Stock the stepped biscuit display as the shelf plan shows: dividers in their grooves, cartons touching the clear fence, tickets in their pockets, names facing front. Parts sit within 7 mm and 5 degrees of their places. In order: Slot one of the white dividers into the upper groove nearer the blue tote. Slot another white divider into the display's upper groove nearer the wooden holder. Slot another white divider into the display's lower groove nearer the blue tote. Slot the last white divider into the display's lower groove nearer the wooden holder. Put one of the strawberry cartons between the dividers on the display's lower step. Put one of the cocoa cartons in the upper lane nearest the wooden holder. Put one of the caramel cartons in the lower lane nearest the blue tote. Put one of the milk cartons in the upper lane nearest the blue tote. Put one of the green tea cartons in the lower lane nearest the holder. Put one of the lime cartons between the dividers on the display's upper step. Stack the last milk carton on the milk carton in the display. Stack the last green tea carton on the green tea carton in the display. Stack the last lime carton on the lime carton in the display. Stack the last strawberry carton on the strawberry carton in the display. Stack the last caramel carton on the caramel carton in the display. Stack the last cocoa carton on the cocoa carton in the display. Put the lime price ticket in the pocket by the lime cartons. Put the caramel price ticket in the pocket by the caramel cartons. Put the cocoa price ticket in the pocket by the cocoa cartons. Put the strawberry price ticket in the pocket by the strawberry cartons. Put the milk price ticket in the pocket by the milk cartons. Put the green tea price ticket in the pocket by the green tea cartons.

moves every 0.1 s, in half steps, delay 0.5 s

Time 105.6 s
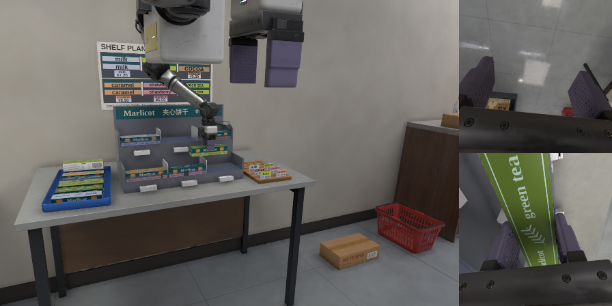C515 R480595617500600500542500409045e414503634 L511508353500600500462500592094e429458362

hold
hold
R499510501
R499524501
R497544500
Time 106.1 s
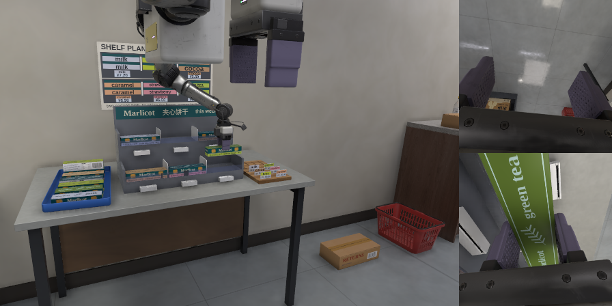C515 R495596622500600500542500409045e425509632 L511507353500600500462500592094e429458362

R500560500
R501570499e518542472
R502570496
R499554496
R499532499
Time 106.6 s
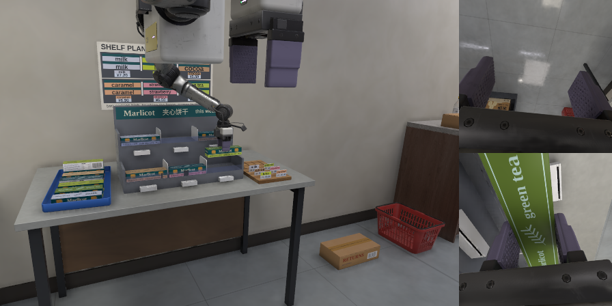C515 R495598623500600500542500409045e425510631 L511508353500600500462500592094e429458362

R501512501
hold
hold
hold
R500502500500500500513
